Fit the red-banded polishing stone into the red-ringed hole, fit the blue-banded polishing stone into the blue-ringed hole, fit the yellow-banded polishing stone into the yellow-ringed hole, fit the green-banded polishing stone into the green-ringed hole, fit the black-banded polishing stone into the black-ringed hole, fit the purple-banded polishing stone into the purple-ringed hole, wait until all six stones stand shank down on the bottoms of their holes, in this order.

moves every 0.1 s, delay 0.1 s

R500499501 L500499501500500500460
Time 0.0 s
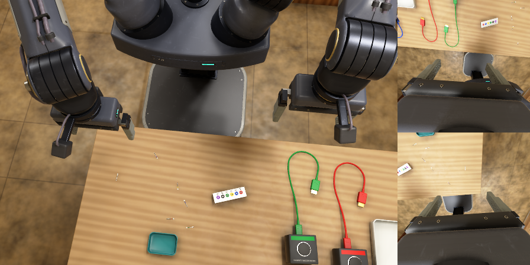C569 R452663312500600500400500510110e426585384 L554649314500600500400500510110e572580390

L496502499500500500460
L490508496501499500460
L480516489503494500500
L470523483507487500500
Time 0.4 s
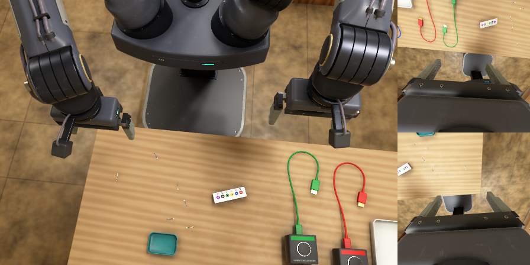C569 R452663312500600500400500510110e426585384 L551652311500600502400500507096e571581385

L463528479511481500460
L463529478513478501460
L464529478513476502460
L464529478514475504467
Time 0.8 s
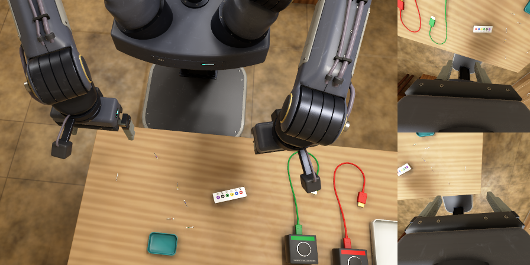C569 R452663312500600500400500510110e426585384 L536664302496598519403500477038e561589364

L464528479514475505500
L465528479513476506500
L464529479512476507500
L464529479511475509500
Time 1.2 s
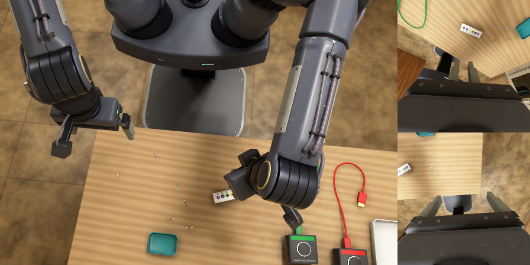C569 R452663312500600500400500510110e426585384 L521676292479592533417501445020e554603346

L465528479510475510500
L467527480509475511500
L466527480509474512500
L468526482508474513500
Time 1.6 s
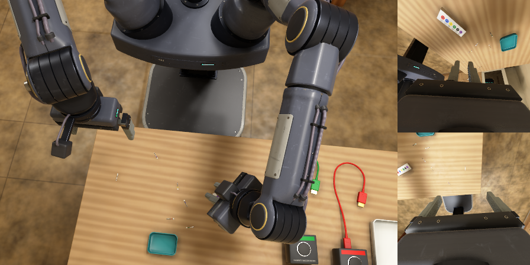C569 R452663312500600500400500510110e426585384 L507688284454582534441501419020e552616336

L469526483507473514500
L472525484505473515500
L474524486504472516500
L478522489503473516500
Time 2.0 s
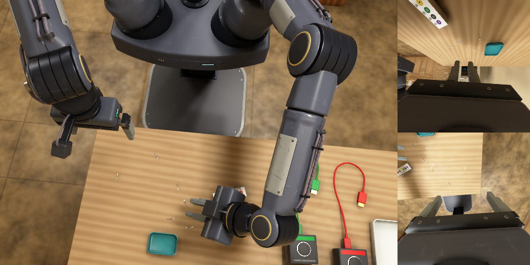C569 R452663312500600500400500510110e426585384 L495699277428567518476501403020e557624333

L481518492501477514500
L485516495500481511500
L489513497499487507500
L493511499499493504500
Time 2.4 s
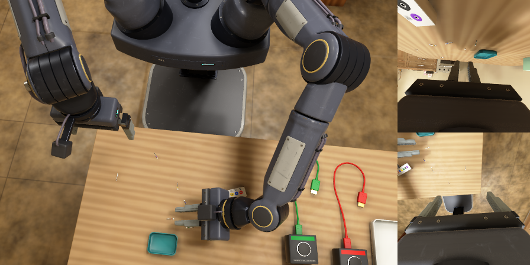C569 R452663312500600500400500510110e426585384 L488707274416554498503501400020e563628332

L496507500
hold
L499500501
hold
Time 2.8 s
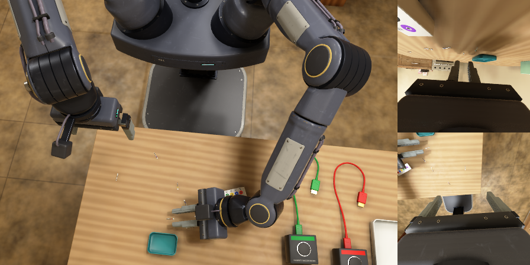C569 R452663312500600500400500510110e426585384 L487709274415553496504500400020e564629332

hold
hold
hold
L500498502
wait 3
L499503502500501500500
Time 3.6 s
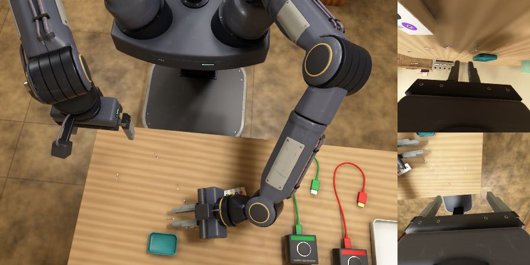C569 R452663312500600500400500510110e426585384 L487708274415553496504500400020e564629332

L497507502500502500500
L496510501500503500500
L496510501500503500500
L496508502500502500500
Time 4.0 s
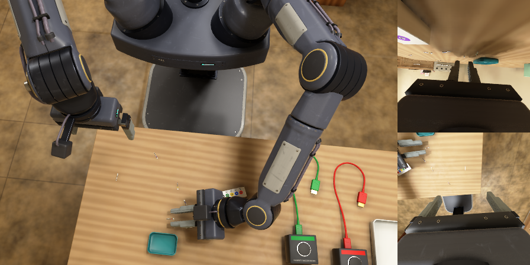C569 R452663312500600500400500510110e426585384 L485712274415553499501500400020e562632330

L497506501500501500500
L498504501
L499503501
hold
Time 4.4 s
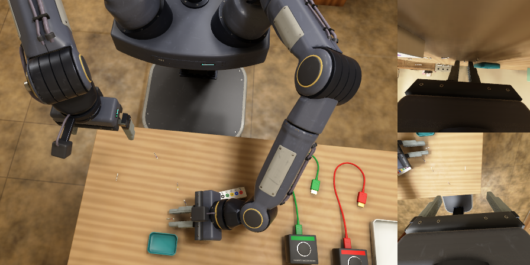C569 R452663312500600500400500510110e426585384 L485714274415553500500500400020e561634330

L500501501
hold
hold
hold
L500500501500500500480
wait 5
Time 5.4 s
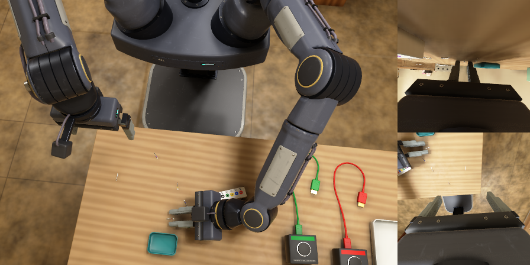C569 R452663312500600500400500510110e426585384 L485714274415553500500500400004e561634330

L500499501
hold
hold
L501491502500501498500
L504483503500503495500
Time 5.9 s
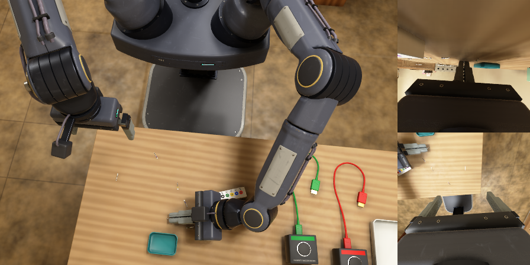C569 R452663312500600500400500510110e426585384 L485713274416554501499500400002e561633330

L509478504499509488500
L515481506498515480500
L520482508496519474500
L525484510494520472500
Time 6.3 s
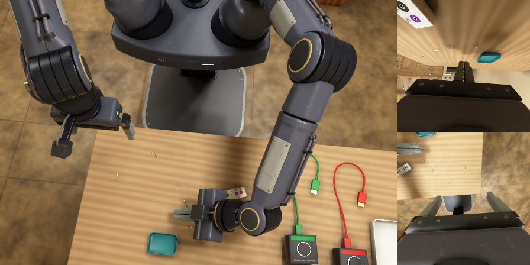C569 R452663312500600500400500510110e426585384 L490706276432572513482500402002e552623333

L530486512492521472500
L532489513491520473500
L535490514489520474500
L536492515488520475500
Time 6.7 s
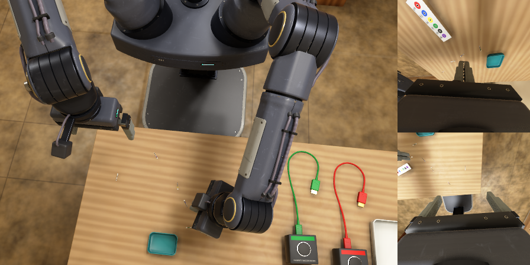C569 R452663312500600500400500510110e426585384 L503701281468593516455500411002e543611339

L536495515486521476500
L535498515484521476500
L534500515481521477500
L532501514480521479500
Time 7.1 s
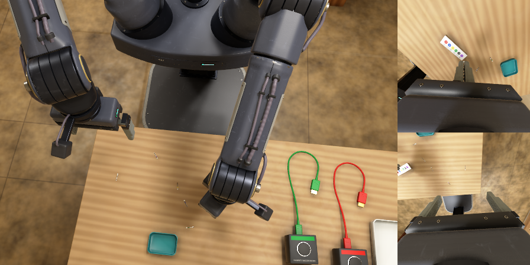C569 R452663312500600500400500510110e426585384 L517700287503600499432501427002e537599350

L528504512480520482500
L523507510480518484500
L517509508483515487500
L512509507486512490500
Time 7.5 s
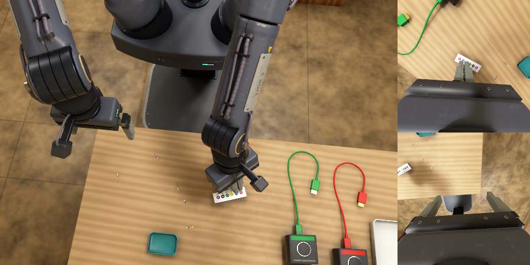C569 R452663312500600500400500510110e426585384 L527702291521593469415501447002e529591361

L508510505491508494500
L504509504495505497500
L502506502
hold
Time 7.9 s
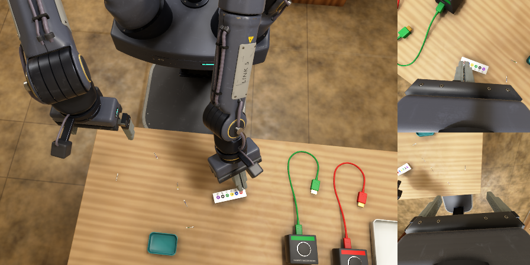C569 R452663312500600500400500510110e426585384 L529706292524588459411502454002e521592364

hold
hold
L500502500
L499504500
L499506500
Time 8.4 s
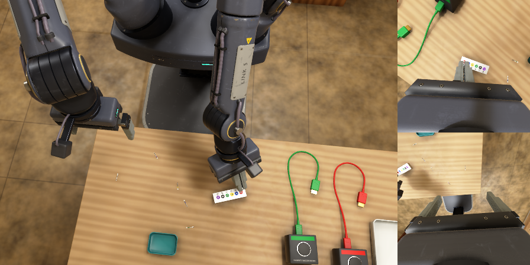C569 R452663312500600500400500510110e426585384 L528707292524588459411502454002e521593363

L500505500
L501504500
L500503500
L500502501
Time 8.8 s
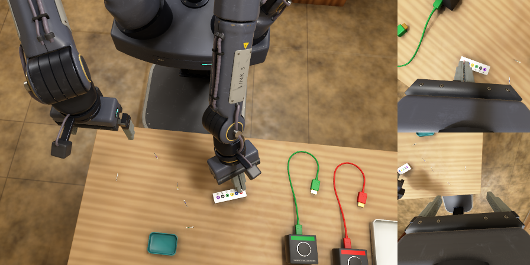C569 R452663312500600500400500510110e426585384 L528709292524588459411502454002e519594362

L500501501
L500501501
L500501501
hold
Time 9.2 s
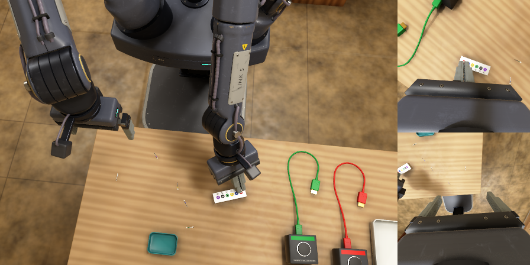C569 R452663312500600500400500510110e426585384 L528710292524588459411502454002e519595362

L501500501
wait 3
L500501501
L500503501499500500515
L501503501499500500507
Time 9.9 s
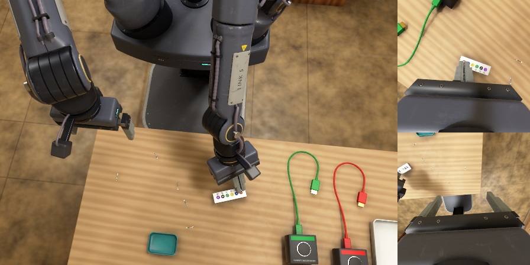C569 R452663312500600500400500510110e426585384 L528711292524588459411502454002e518595362

hold
hold
hold
hold
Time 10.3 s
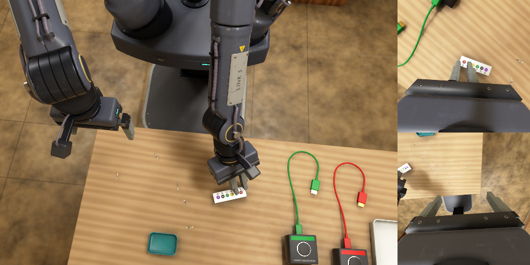C569 R452663312500600500400500510110e426585384 L529711292524588459411502454007e517596361

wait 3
R493499505 L500491501500501500500
R484499511 L500483501501503500500
R469497520 L497481501506512502500
R458497527 L494485501511521504513
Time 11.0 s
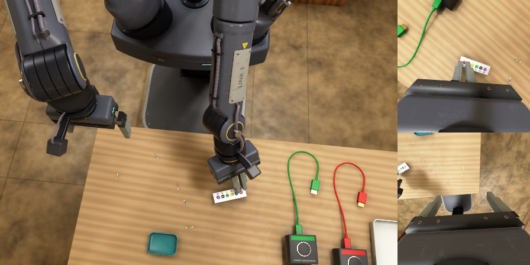C569 R448663315500600500400500510110e423584389 L528707292522589459410503457007e525592363

R449497531 L493488499514527504500
R448497533 L492491499515530503500
R448497533 L490493499516531502500
R452497531 L489494499516531501500
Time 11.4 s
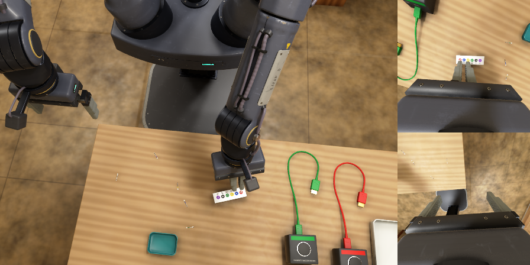C569 R427662327500600500400500510110e417581404 L525703291504596473400503495010e549592357

R460497525 L487495499516530499500
R466497521 L486495499516531497500
R477498514 L484496500515531495500
R486499510 L484497500514531493500
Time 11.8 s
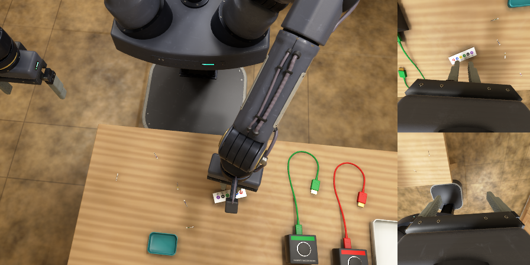C569 R411661336500600500400500510110e416580412 L519701291500600495407502538020e553600349

R495499505 L483498499513531491500
L483499499512530490500
L482499499511531489500
L483499500510531487500
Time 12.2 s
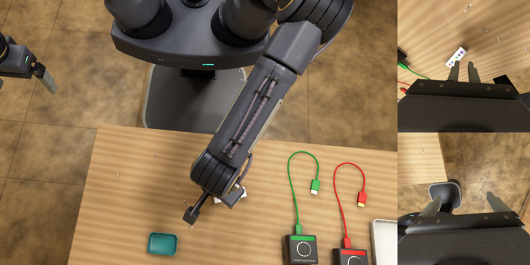C569 R408661338500600500400500510110e416580413 L512700290513599511432501573020e543609341

L482500500508530486500
L483501500506529486500
L483501499505531485500
L484501499503531485500
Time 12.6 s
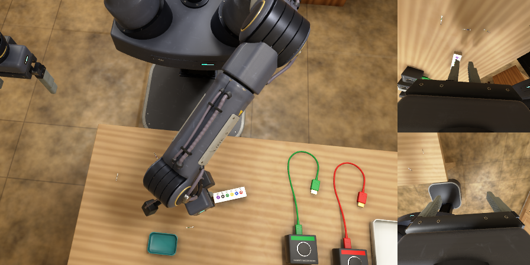C569 R408661338500600500400500510110e416580413 L505700289537592511469501595020e528616339

L484502500502531484500
L486503500500530484500
L486504499498530484500e474504509
L488504499496530485500e479500510
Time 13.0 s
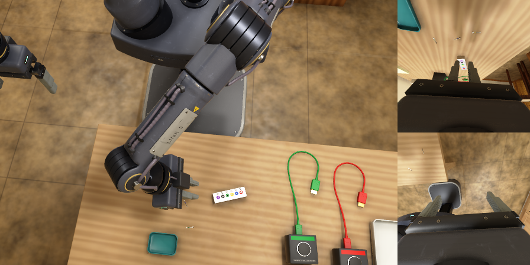C569 R408661338500600500400500510110e416580413 L498702289558581492513500599020e515619342

L489504500495530486500
L490504500493531486500
L492504499492529487500
L494506499492527489500
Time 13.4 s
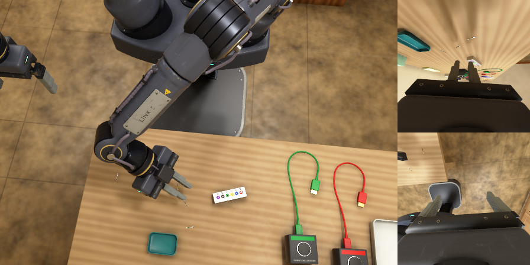C569 R408661338500600500400500510110e416580413 L494704288563566459554500584020e507616348

L496507499493523492500
L498507499494518494500
L500508498495512496500
L502508497
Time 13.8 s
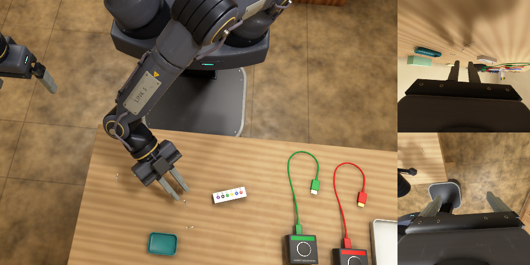C569 R408661338500600500400500510110e416580413 L492707287554554436577500564020e504615351

L502505498499502500500
hold
L501499501500500500500
hold
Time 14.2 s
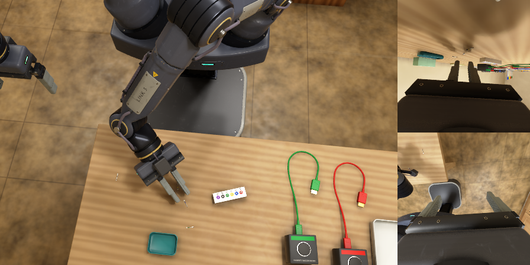C569 R408661338500600500400500510110e416580413 L492709286552553433579500562020e503616351

hold
L501500501
hold
R502498502 L502500501
L502500500
hold
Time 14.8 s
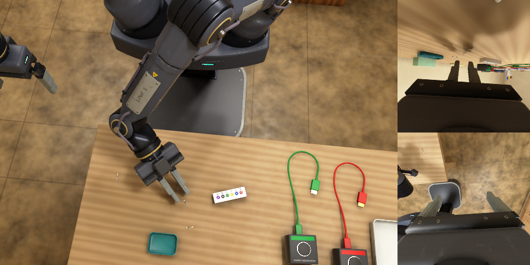C569 R409661338500600500400500510110e416580413 L492709286553553433578500562020e503616351

hold
hold
L502503499500505500500
L502507498500509500500
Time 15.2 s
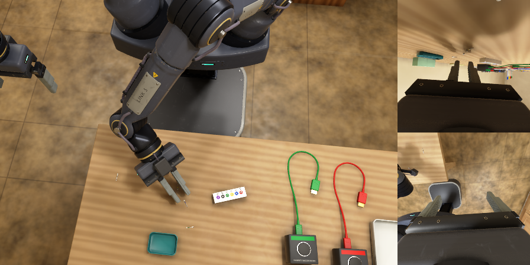C569 R409661338500600500400500510110e416580413 L492709286551553432580500560020e503616351

L503509497500512500500
L503509496500511501500
L503507496500507500500
L503505498
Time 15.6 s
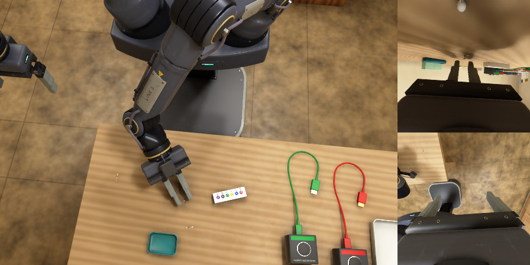C569 R409661338500600500400500510110e416580413 L493713284541553426587500548020e504616350

L502504499500501500500
hold
L501501501
hold
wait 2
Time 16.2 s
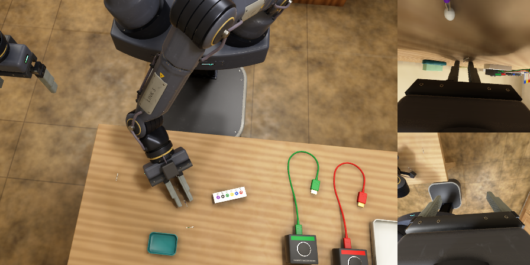C569 R409661338500600500400500510110e416580413 L494714284541553425588500548020e504616350

L501500500500500500480
hold
hold
L502500501
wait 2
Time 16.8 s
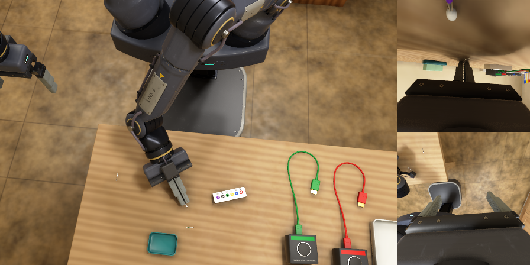C569 R409661338500600500400500510110e416580413 L493714284540553425588500548002e504616350

hold
hold
L502492501501498501500
L502485501502495501500
R501499501 L504482500505486504500
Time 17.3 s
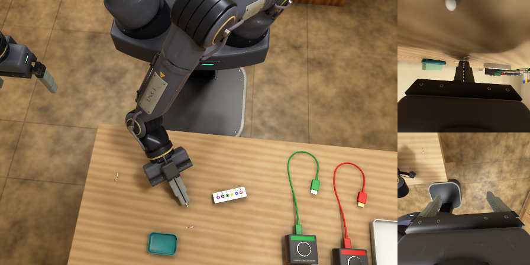C569 R409661338500600500400500510110e416580413 L494711284542554427586500550002e506614350

L506485501509477507500
L508487501511471509500e517506485
L509489501511469511500
L510491502510469513500
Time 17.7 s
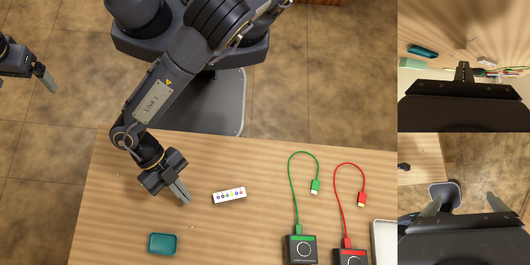C569 R409661338500600500400500510110e416580413 L496706284557568455562500578002e512615346

L510492502508470513500
R501499501 L512492502506469514500
L513493503505470515500
L515493503503469516500
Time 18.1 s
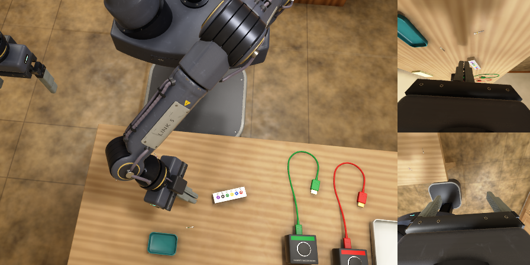C569 R409661338500600500400500510110e416580413 L501703285555583487523500597002e519618341

L515493503502469515500
L515494503500470515500
L516495503498470515500
L517496504496469515500
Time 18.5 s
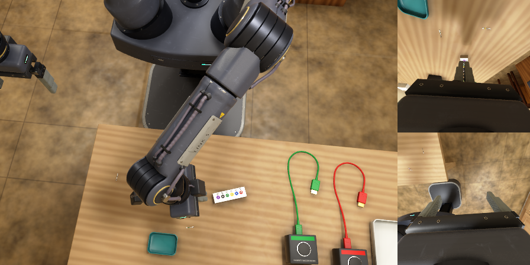C569 R409661338500600500400500510110e416580413 L507701286536593507480501598002e531616338

L516496505495469515500
L516496505494469515500
L515497504492470514500
L516498504490469512500
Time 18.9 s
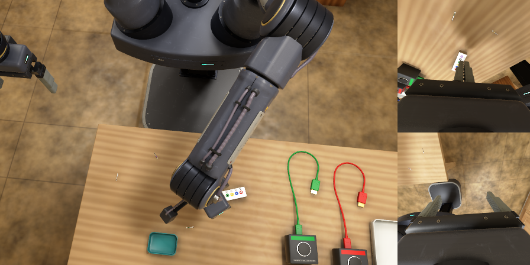C569 R409661338500600500400500510110e416580413 L513700287512599509440500580002e545608341

L515499505489470511500
L515500505488470510500
L514500504487470509500
L513501504486469507500
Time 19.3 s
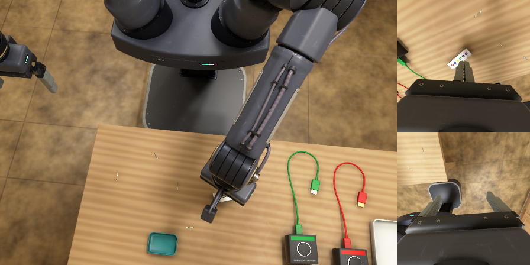C569 R409661338500600500400500510110e416580413 L519700289497600493411501546002e554599350

L511502505486470506500
L510503505485469504500
L510503504485469502500
L508504503485471500500
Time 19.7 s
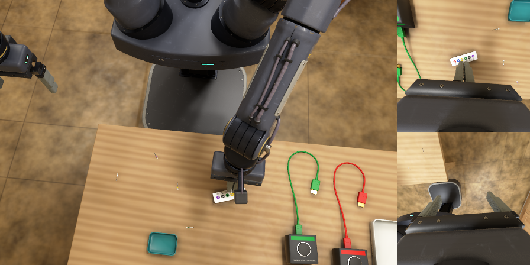C569 R409661338500600500400500510110e416580413 L523701290499596472400500504002e549592358

L506506503486473499500
L505507503488476498500
L505507502491481498500e453503508
L504507502494488498500e466506504
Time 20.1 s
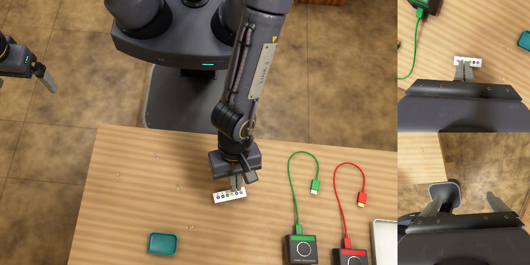C569 R409661338500600500400500510110e416580413 L525704291513590458404500471002e530590363

L502507501496493499500e478506501
L501505501e489504499
Le496502499
hold
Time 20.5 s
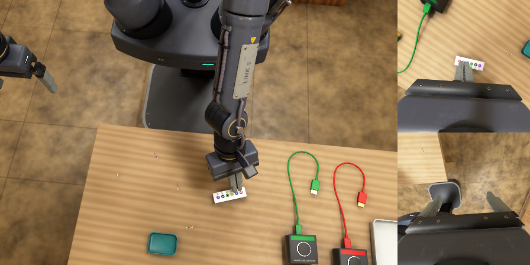C569 R409661338500600500400500510110e416580413 L525706291516588456406500465002e524592363

hold
L501502501
L501504501
L501506501
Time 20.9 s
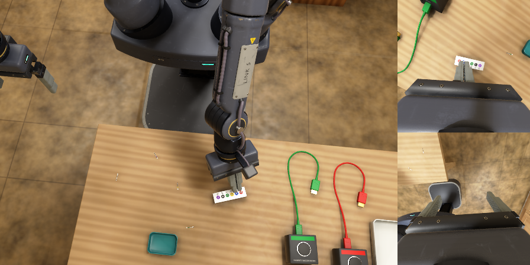C569 R409661338500600500400500510110e416580413 L526707291517588456406500465002e523592363

L501505501
L501504501
L501503501
hold
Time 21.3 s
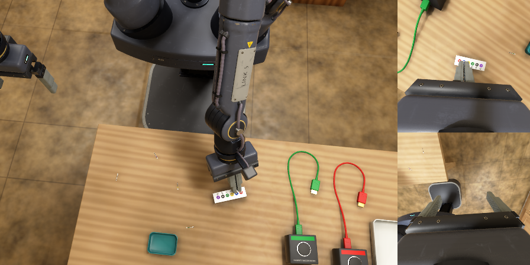C569 R409661338500600500400500510110e416580413 L526709291516588456406500465002e522593362

L500501500
L500501500
L500502501
hold
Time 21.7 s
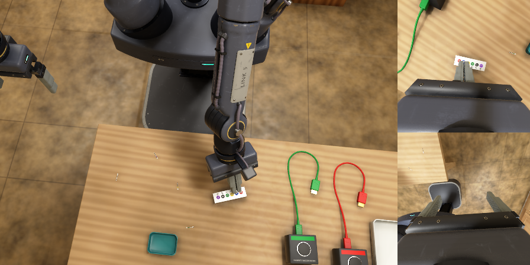C569 R409661338500600500400500510110e416580413 L525710291517588456406500465002e521594361

L501500501
hold
hold
hold
